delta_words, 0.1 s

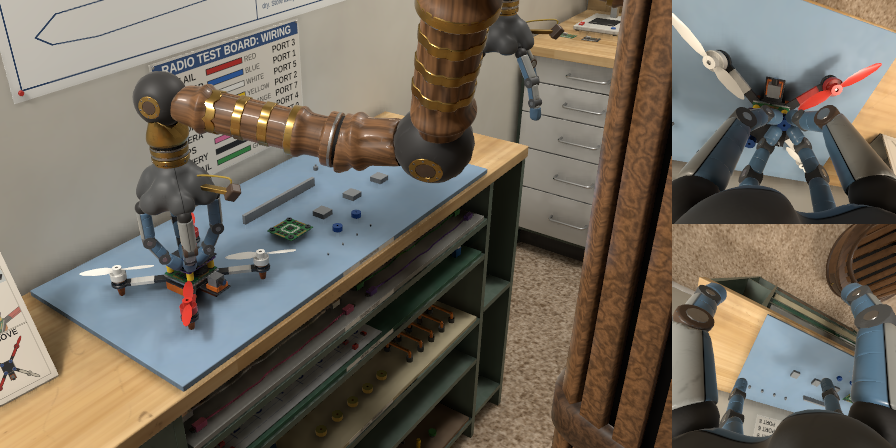R 324 537 1478, 0 100 0, -83 0 -55, 195, tips 0 -110 179, 109 0 179, 0 109 179, -109 0 179. L -274 642 1041, 0 100 1, 35 1 -94, 16, tips 0 17 178, 17 1 179, 0 -18 179, -18 1 179. Base. Camera 1598, -2 49 87, 100 3 0

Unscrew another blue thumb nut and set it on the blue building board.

R right 0 L away 1 tipnear 1 ccw 27 close 14t500493496i488499494m499512494r513498493 B500500500
